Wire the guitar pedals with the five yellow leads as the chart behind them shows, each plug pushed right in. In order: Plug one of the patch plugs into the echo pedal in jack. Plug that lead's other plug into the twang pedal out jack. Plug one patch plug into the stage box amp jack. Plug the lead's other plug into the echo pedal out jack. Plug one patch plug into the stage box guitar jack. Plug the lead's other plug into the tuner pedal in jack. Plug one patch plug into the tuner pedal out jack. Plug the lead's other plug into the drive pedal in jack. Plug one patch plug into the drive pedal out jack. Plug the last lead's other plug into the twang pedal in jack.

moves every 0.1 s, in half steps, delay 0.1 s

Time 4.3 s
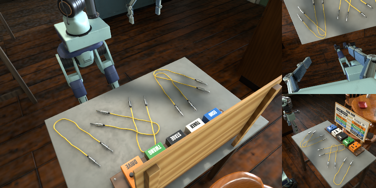C548 R505606468501600500417500444138e424514496

hold
B502502500
B507508500
B515517500
B521524500
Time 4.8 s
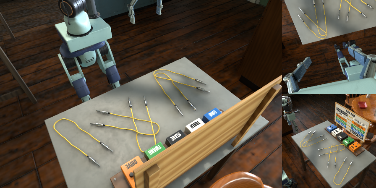C548 R509606467501600500417501444138e429514495

B525529500
B527530500
B527530500
B523526500
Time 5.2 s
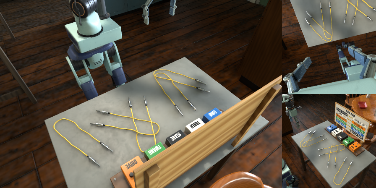C548 R524606465501600500417501444138e441514494

B518520500
B511513500
hold
hold
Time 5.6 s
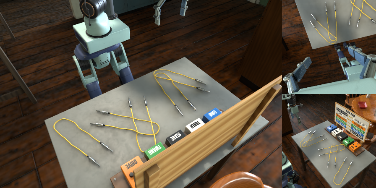C548 R535606464500600500417500444138e454514492

hold
hold
hold
hold
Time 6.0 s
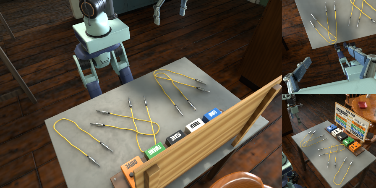C548 R534606464501600500417501444138e454514492

R500502498500500500460
R507516485498502500460
R513534469498502500460
R523556446496504498460
R532574427494506497460
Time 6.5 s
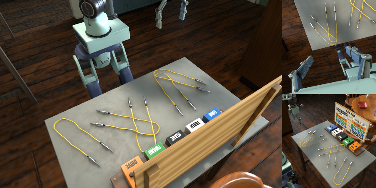C548 R536610461500600499416500445119e457515491

R535586417493508495460
R537590412493508495460
R537588412492506495460
R537588412492506495473
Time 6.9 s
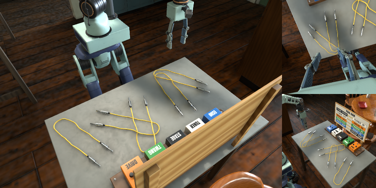C548 R543627444503600495414500450061e470520482

R537590412492508495500
R538592410492508495500
R539590412492506495500
R537590412492506495500
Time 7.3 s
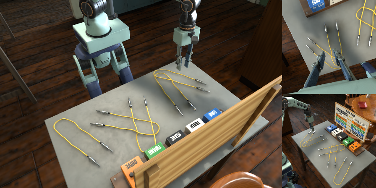C548 R551647425505599490411499454034e485531472

R535584419493506495500
R530574427493506495500
R523558446
R517540462
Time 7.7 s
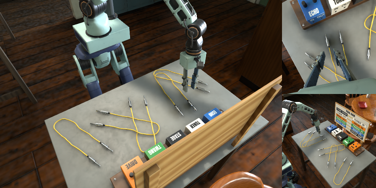C548 R559667406506599485409500458034e498548459

R508522479
hold
hold
hold
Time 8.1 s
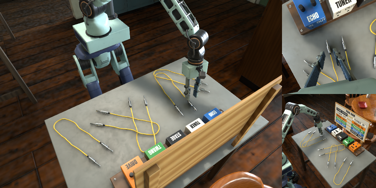C548 R561671402507599485409500458034e500551457

hold
hold
hold
R502516500
R502534500
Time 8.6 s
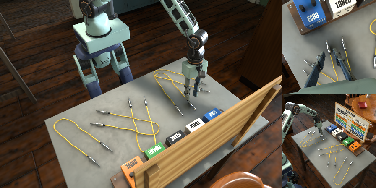C548 R561671402507598484409500458034e499551457

R500540500
R500538500
R500532500
R500526500
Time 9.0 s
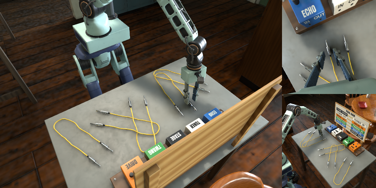C548 R561679402507599484409500458034e502555456

R500516500
hold
hold
R498500500500500500466
hold
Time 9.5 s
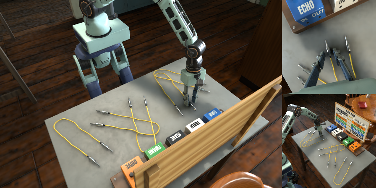C548 R561682402507598484409500458034e503557455

hold
hold
hold
hold
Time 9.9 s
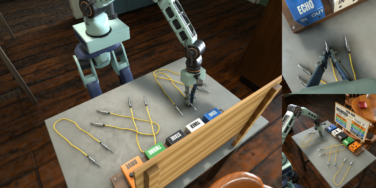C548 R561682402507598484409500458013e503557455

hold
hold
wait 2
R502480500
R504460500500498500500
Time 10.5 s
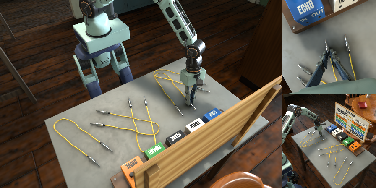C548 R561682402507598484409500458012e503557455

R516446497500490500500
R528450494500484500500
R532474493500482500500
R526506496500486500500
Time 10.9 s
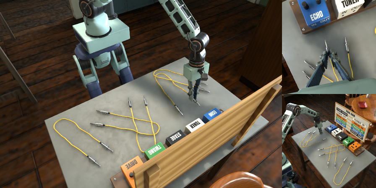C548 R565671401509598485413500451012e501554455

R516514497500492500500
hold
hold
hold
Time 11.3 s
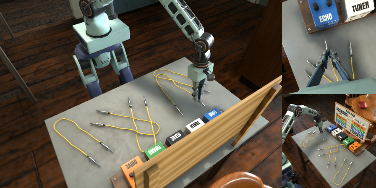C548 R568673401509598485416500447012e502556454

hold
hold
hold
R507500485
R514500473
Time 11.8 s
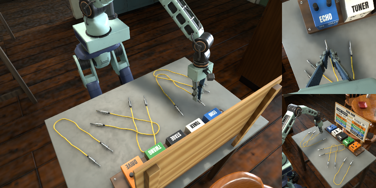C548 R568673400509598485415500447012e502557454

R515502469
R516502473
R514500477
R512500479
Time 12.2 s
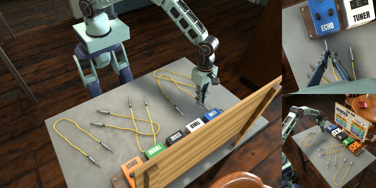C548 R571673395509599486416500447012e503562451

R512500479
R514500479
R514500479
R514500477
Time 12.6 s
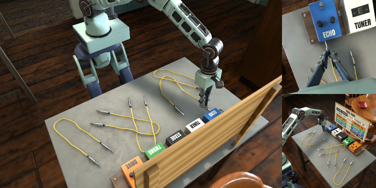C548 R574673390509599485416500446012e504567449

R516500475
R519500468
R519500468
R521498464
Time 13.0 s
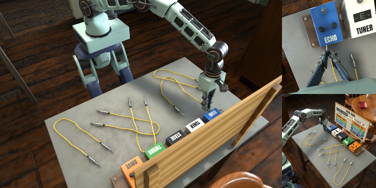C548 R576673387507599488416499446012e506574446

R519498468
R510496481
R507496489
R503496494
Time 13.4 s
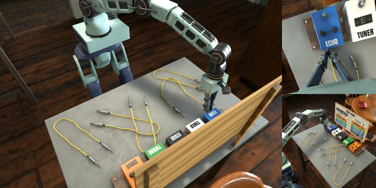C548 R578673385508599488416500446012e507579445

R502496496
R500496498
hold
hold
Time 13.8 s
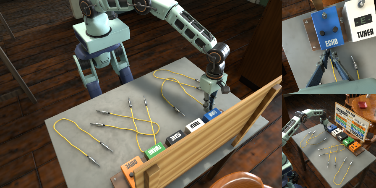C548 R578674385509599486416500446012e506576445

R500496498498500498514
hold
hold
hold
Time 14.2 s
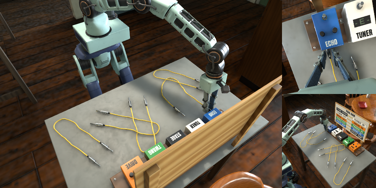C548 R578673384510598485416500446026e506575445

R500498502
R496482502
R489464507500498500508
R461456513500496500500
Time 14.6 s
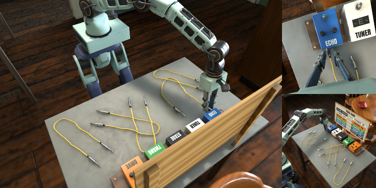C548 R577670385510598485416500446026e506574446

R433458518500492500500
R405476520500488500500
R392498524502488502500
R396518523502490502500
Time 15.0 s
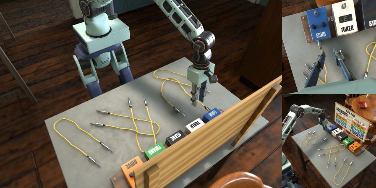C548 R561664388511598485420500441034e497556448

R411526520502492502500
R433532514502494502500
R459528508
R482518506
